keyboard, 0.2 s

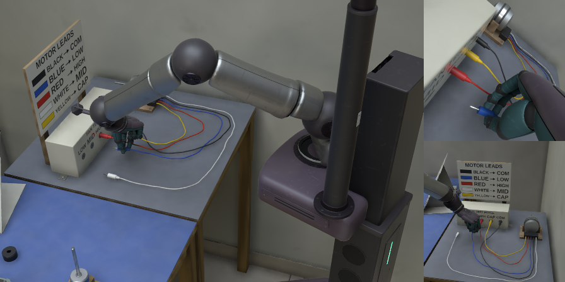R -269 1108 1398, -3 100 1, 34 0 94, 5, tips 14 35 125, 25 55 126, 6 55 125, -10 40 58, -21 40 52. Base. Camera 1157, -1 62 79, 100 1 0

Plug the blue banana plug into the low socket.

> a16 r9 s28 e2 x5 little 0 1 -1
